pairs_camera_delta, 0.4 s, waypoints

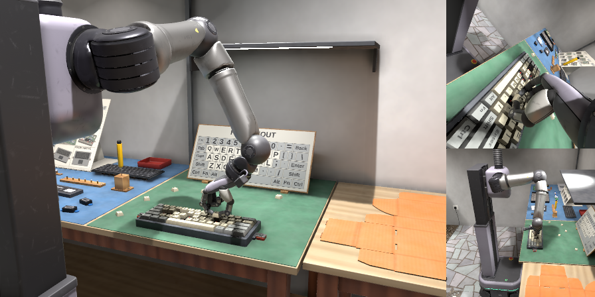R -17 169 977, 1 98 22, -91 -9 40, 6, tips 15 25 91, 15 50 92, 6 37 56, -8 35 50. Base. Camera 421, -1 -97 -22

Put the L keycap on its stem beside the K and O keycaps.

position x=-1 y=+4 z=+2 rotation rx=+0.0 ry=-1.2 rz=-0.3 grip=-6 thumb thumb_x=+0 thumb_y=+3 thumb_z=-1 index index_x=+1 index_y=-3 index_z=-1 middle middle_x=+0 middle_y=+0 middle_z=+0 ring ring_x=+0 ring_y=+0 ring_z=+0 | base forward=+0 left=+0 turn_left=+0.0
